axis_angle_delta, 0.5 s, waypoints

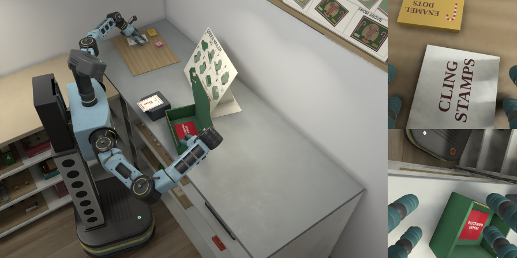R 394 -317 163, -27 51 -82, -39 72 57, 63, tips 18 -39 131, 19 40 131, -19 40 131, -19 -40 131. L 412 783 31, 59 12 -80, 20 -98 0, 107, tips 19 62 131, 19 -61 131, -19 -61 131, -19 61 131. Base. Camera 124 -1299 1394, 20 65 -73, 95 -31 -2

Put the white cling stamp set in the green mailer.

right position: 0.0 0.0 0.0; gripper: 6.3; thumb: 0.0 0.0 0.0; index: 0.0 0.0 -0.1; middle: 0.0 0.1 -0.1; ring: 0.0 0.0 0.0
left position: 0.1 0.0 0.1; gripper: 8.2; thumb: 0.0 -1.3 0.0; index: 0.0 1.2 0.0; middle: 0.0 1.2 0.0; ring: 0.0 -1.3 0.0
base: 0.0 0.0 0.0
